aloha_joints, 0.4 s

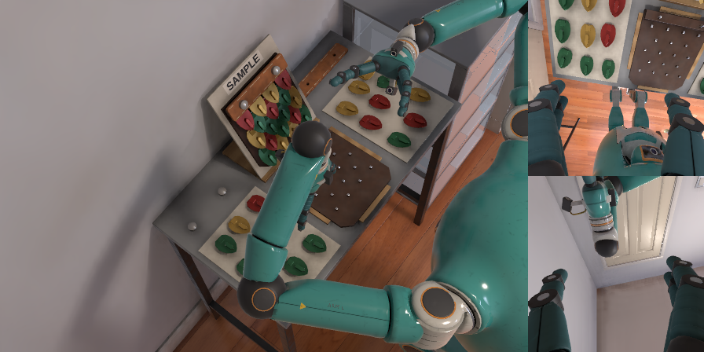R joints 104 97 -57 130 44 33 -17, 397 -57 407, -1 96 29, -100 -3 8, 126, tips 0 -75 146, 12 74 147, -12 74 147. L joints 123 59 -48 110 -67 115 -4, 423 118 227, 0 0 -100, 0 -100 0, 126, tips 0 75 145, 12 -74 147, -12 -74 147. Torso joints 330. Base. Camera 72 649 1546, 32 -35 -88, -84 -54 -9
[2.142, 1.037, -0.831, 1.923, -1.178, 2.011, -0.068, 1.00, 0.000, 0.075, 0.145, 0.012, -0.074, 0.147, -0.012, -0.074, 0.147, 1.823, 1.701, -0.987, 2.262, 0.773, 0.574, -0.290, 1.00, 0.000, -0.075, 0.146, 0.012, 0.074, 0.147, -0.012, 0.074, 0.147, 0.330, 0.000, 0.000, 0.000]

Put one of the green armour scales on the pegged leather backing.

[2.142, 1.037, -0.830, 1.924, -1.178, 2.010, -0.068, 1.00, 0.000, 0.075, 0.145, 0.012, -0.074, 0.147, -0.012, -0.074, 0.147, 1.886, 1.631, -0.991, 2.221, 0.304, 0.939, -0.256, 1.00, 0.000, -0.075, 0.146, 0.012, 0.074, 0.147, -0.012, 0.074, 0.147, 0.330, 0.000, 0.000, 0.000]
